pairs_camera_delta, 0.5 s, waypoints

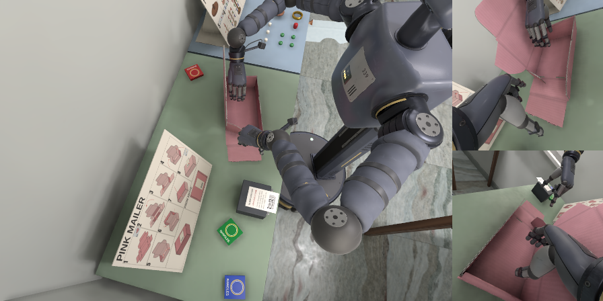R 62 -267 1075, -1 38 92, 8 92 -38, 69, tips 15 5 125, 21 90 126, 4 87 126, -13 86 123, -28 93 108. L 95 -32 941, -1 38 92, 70 66 -27, 71, tips 15 12 123, 15 -104 124, 6 -43 74, -10 -40 66, -21 -39 59. Base. Camera 973, 1 -39 -92

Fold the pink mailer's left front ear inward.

R: position x=+0 y=+29 z=+64 rotation rx=+0.0 ry=+0.8 rz=+1.8 grip=+27 thumb thumb_x=+0 thumb_y=-18 thumb_z=-2 index index_x=+0 index_y=+16 index_z=-1 middle middle_x=+0 middle_y=+18 middle_z=-1 ring ring_x=+0 ring_y=+21 ring_z=-1 little little_x=-1 little_y=+12 little_z=-6 | L: position x=-44 y=+46 z=+71 rotation rx=-0.1 ry=+1.0 rz=+1.9 thumb thumb_x=+0 thumb_y=+0 thumb_z=+0 index index_x=+0 index_y=-1 index_z=+0 middle middle_x=+0 middle_y=+0 middle_z=-1 ring ring_x=+0 ring_y=+0 ring_z=+0 little little_x=+0 little_y=+0 little_z=+0 | base forward=+0 left=+0 turn_left=+0.0
